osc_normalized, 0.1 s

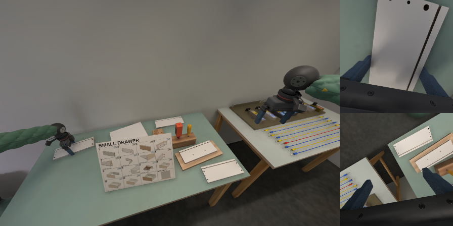R 560 -473 422, 0 0 -100, 1 100 0, 110. L 702 746 13, 0 0 -100, 89 46 0, 100. Base. Camera 147 1 801, 78 0 -62, 0 -100 0

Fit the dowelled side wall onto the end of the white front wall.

[0.015, 0.017, 0.006, 0.027, 0.002, -0.028, -1.00, 0.000, 0.005, 0.049, 0.000, 0.000, 0.000, -0.63, 0.000, 0.000, 0.000]
